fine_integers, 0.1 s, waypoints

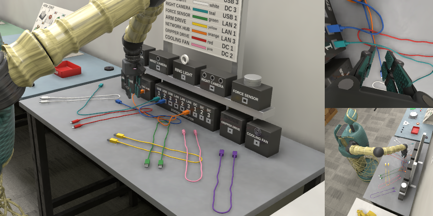R 768 22 84, 2 4 -100, -88 47 0, 26. Camera -379 -1265 751, 66 64 -39, 70 -71 1
76771,2166,8382,-16018,26615,316,2618

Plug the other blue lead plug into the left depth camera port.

76802,5029,7382,-19216,24551,370,5620
